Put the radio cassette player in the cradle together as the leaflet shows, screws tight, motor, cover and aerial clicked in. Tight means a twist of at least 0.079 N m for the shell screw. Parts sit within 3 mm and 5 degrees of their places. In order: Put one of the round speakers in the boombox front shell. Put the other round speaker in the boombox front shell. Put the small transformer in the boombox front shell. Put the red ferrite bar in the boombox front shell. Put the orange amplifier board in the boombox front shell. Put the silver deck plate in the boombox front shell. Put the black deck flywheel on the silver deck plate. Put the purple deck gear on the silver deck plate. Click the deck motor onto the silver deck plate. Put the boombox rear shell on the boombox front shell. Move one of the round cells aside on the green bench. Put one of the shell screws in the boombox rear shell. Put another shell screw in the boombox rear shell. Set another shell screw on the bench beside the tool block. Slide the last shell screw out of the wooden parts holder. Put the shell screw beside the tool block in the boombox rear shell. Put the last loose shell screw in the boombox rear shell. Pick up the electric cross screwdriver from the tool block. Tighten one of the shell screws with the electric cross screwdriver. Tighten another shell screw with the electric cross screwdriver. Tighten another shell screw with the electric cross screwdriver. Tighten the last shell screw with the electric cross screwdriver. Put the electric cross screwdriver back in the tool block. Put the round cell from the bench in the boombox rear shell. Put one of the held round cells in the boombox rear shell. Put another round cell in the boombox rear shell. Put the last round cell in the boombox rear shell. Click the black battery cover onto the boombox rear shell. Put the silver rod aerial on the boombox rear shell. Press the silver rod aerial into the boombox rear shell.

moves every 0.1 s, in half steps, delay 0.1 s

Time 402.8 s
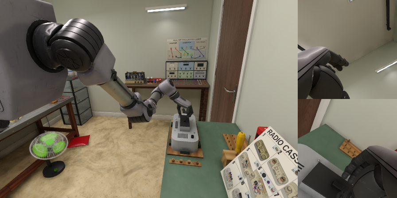C521 R549607464502600501598499482027t515525625i522570627m505563624r489540566l473538559e486566395 L346551438531517594501598482096t515512623i526395624m505394625r484394622l460398603e320557311

Rt501470496i503526496m500489463
Rm500500477
Rm500501490
Ri500503499m500500495
hold
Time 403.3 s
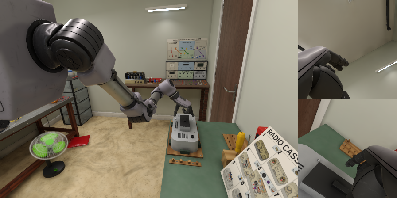C521 R549607464502600501598499482070t515488623i526602626m505544577r489540566l473538559e486566395 L346551438531517594501598482096t515512623i526395624m505394625r484394622l460398603e320557311

Rm500500499
hold
R502500499500498500500t500509502i500498500
R509496493499496498500t500512502i500495501
R522490485498494497500t500514501i500493500
R540484470496490495500t500512500i500494499
R557480460493484495500t500511500
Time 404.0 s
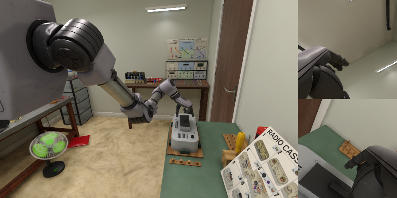C521 R552606462503600500599497485052t515502624i525594627m505543574r489540566l473538559e489566392 L346551438531517594501598482096t515512623i526395624m505394625r484394622l460398603e320557311

R568482451492482493500t500510500i500495499
R573486447492480493500t499511500i499493500
R576492445491478492500t500511500i499490500
R576496445491476492500t500509500i499490500
R578498443491476492500t500507500i499489500
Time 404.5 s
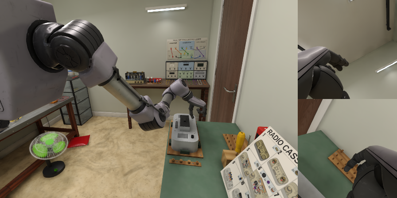C521 R571603448510599494599490504030t515518624i524582626m505543574r489540566l473538559e502566377 L346551438531517594501598482096t515512623i526395624m505394625r484394622l460398603e320557311

R579500442491478492500t500506500i499490500
R578500443491478492500t500507500i499489500
R576500442491478492500t500502500i499494500
R578500441491478492500t500503500i499494500
R579500442491478492500t500504499i499494499
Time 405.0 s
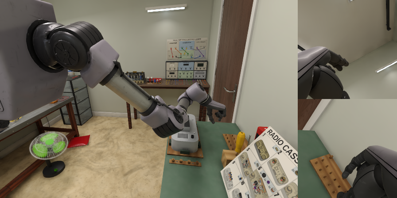C521 R592603432519597488595485526014t515526624i522568626m505543574r489540566l473538559e515560361 L346551438531517594501598482096t515512623i526395624m505394625r484394622l460398603e320557311

R576500445491476492500t501516496i499484495m500500497r500500498l500500498
R571502448491476492500t500501500i500499500m500501500r500499500l500500501
R570504447492480493500t501506498i500493498m500500499r500500499l500500499
R565506451495484494500t500493502i501507502m500500501r500500501l500500501
R556506458496488495500
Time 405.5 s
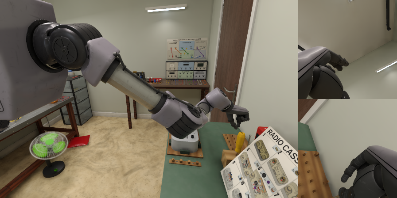C521 R611603418527595484587482546000t516535623i521557624m505544573r489540565l473538559e523552352 L346551438531517594501598482096t515512623i526395624m505394625r484394622l460398603e320557311

R544506468496490495500m500500501
R528502480498492497500
R516502488499494498500
R508500494499498498500
hold
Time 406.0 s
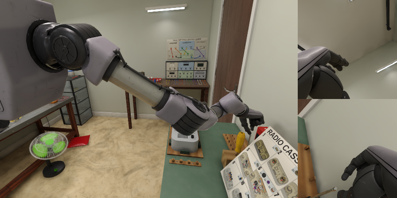C521 R620604411531594484583481553010t515529624i522564625m505544574r489540566l473538560e525550352 L346551438531517594501598482096t515512623i526395624m505394625r484394622l460398603e320557311

hold
hold
hold
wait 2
R497512500
R497526500
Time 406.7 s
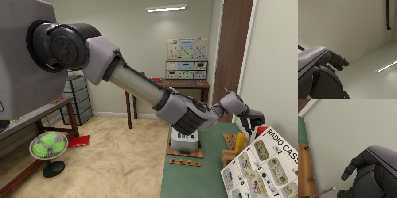C521 R620604411532594484583481553010t515529625i522564625m505544574r489540566l473538560e525550352 L346551438531517594501598482096t515512623i526395624m505394625r484394622l460398603e320557311

R497536500
R498536501
R498530501
R500522500
R502512499
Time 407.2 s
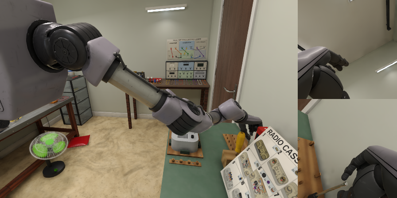C521 R620612411532594484583481553010t515529625i522564625m505544574r489540566l473538560e522553357 L346551438531517594501598482096t515512623i526395624m505394625r484394622l460398603e320557311

hold
hold
Rt500503500i500499500
Rt500506500i500496500
hold
Rt500505500i500495500
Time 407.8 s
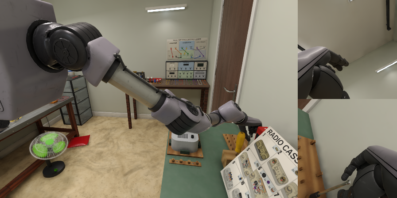C521 R620613411532594484583481553007t515532625i522562625m505544574r489540566l473538560e521554358 L346551438531517594501598482096t515512623i526395624m505394625r484394622l460398603e320557311

Rt500505500i500495500
Rt500505500i500495500
Rt500505500i500495500
Rt500502500i500497500
Rt500504498i499495498m500500499l500500499
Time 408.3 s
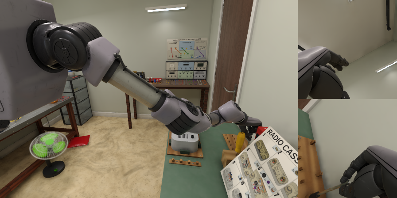C521 R620613411532594484583481553000t515538625i521556626m505544574r489540566l473538560e521554358 L346551438531517594501598482096t515512623i526395624m505394625r484394622l460398603e320557311

Rt501509496i499491496m500500497r500500497l500500497
Ri499492496
Rt502510497m500500497r500500497l500500497
Ri499492497m500500497r500500497
Rm500500497l500500498
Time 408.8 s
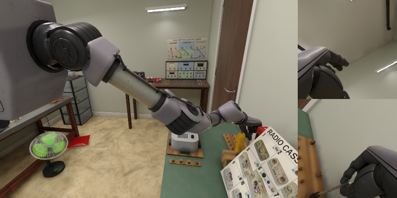C521 R620613411532594484583481553000t514540624i521555625m505544570r489540562l473538556e521554358 L346551438531517594501598482096t515512623i526395624m505394625r484394622l460398603e320557311

Rm500500497r500500497l500500498
R500498500
R500488500t502508498m500500497r500501497l500501498
R500476500
R500468500m500500497r500501498l500501498
R500460503
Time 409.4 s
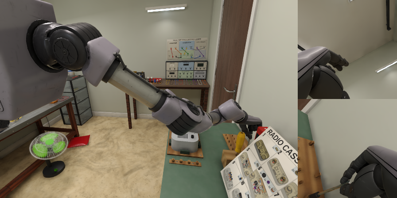C521 R620610411532593484583481552000t514540624i521555625m505544565r488541557l473538553e523552355 L346551438531517594501598482096t515512623i526395624m505394625r484394622l460398603e320557311

R495440507
R482426512t503509497m500501499r500501499l500501499
R448436518
R413462526500500503500
R393480529
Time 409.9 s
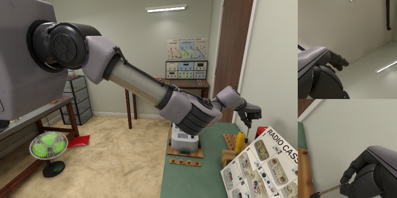C521 R613595414532593484583481553000t515540624i521555625m505545563r488542556l472540551e528545342 L346551438531516594501598482096t515512623i526395624m505394625r484394622l460398603e320557311

R390486529
R390488529
R390488529
R387488528
R390486526
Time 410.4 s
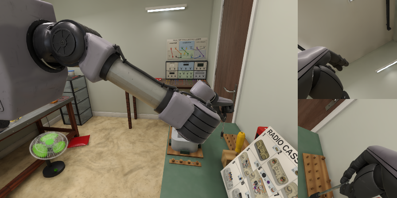C521 R586591421532594484583481553000t515540624i521555625m505545563r488542556l472540551e526547337 L346551438531517594501598482096t515512623i526395624m505394625r484394622l460398603e320557311

R390484526
R396486524
R408490522
R430496518
R460506511
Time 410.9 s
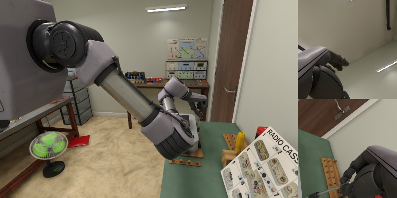C521 R557588428531594484583481552000t515540624i521555625m505545563r488542556l472540551e508567344 L346550438530516594501598482096t515512623i526395624m505394625r484394622l460398603e320557311

R484514505
R497514500
hold
hold
hold
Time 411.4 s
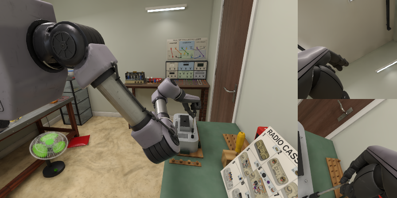C521 R554590429531594484583482552000t515540624i521555625m505545563r488542556l472540551e505569345 L346551438531517594501598482096t515512623i526395624m505394625r484394622l460398603e320557311

hold
hold
hold
R500506500
R500512500
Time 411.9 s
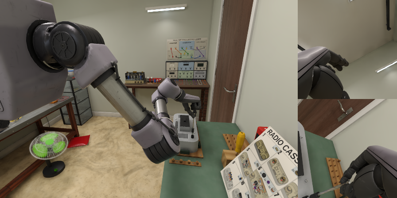C521 R554590429531594484583482553000t515540624i521555625m505545563r488542556l472540551e505569345 L346551438531517594501598482096t515512623i526395624m505394625r484394622l460398603e320557311

R500514500
R500510500
R502506499
hold
hold
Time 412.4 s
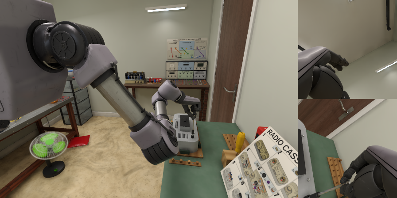C521 R554592429531594484583482552000t515540624i521555625m505545563r488542556l472540551e504570345 L346551438531517594501598482096t515512623i526395624m505394625r484394622l460398603e320557311

hold
R498504501
R500510500t504508497r500501500l500501500
R500512500
R500510500
hold
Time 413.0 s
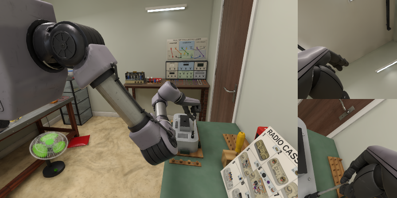C521 R554594429531594484583482552000t516539624i521555625m505545563r488543556l472540551e503571345 L346551438531517594501598482096t515512623i526395624m505394625r484394622l460398603e320557311

R500502500
hold
hold
Rt501504499i500495499
Rt500499500i500499500
Ri500501500
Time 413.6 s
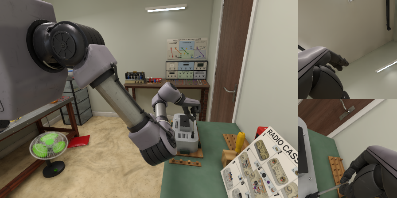C521 R554595429531594484583482552000t516539624i521555626m505545563r488543556l472541551e502571345 L346551438531517594501598482096t515512623i526395624m505394625r484394622l460398603e320557311

hold
Rt501500500i500501500
Rt500499500i500501500
Rt500494500i500505500m500500501
Rt500491500i501507500m500499505r500498504l500498504
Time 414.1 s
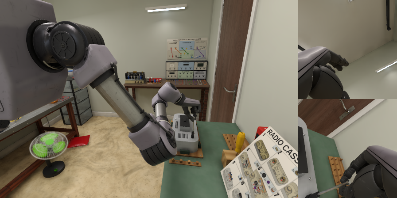C521 R554595429531594484583482552000t516537624i521557626m505545563r488543556l472541551e502571345 L346551438531517594501598482096t515512623i526395624m505394625r484394622l460398603e320557311

Rt499493500m500500506r500499505l500499504
Rm500500506r500499505l500499504
Rm500500506r500499505l500499504
Rm500499505r500499505l500499504
Rr500499504l500499503
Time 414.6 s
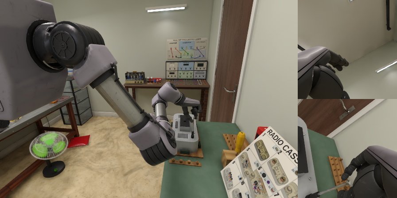C521 R554595429531594484583482552010t515529624i522564626m505544571r488541562l473539556e502571345 L346551438531517594501598482096t515512623i526395624m505394625r484394622l460398603e320557311

Rr500499502
hold
Rl500500501
hold
R500496500
R500486500
R500476500
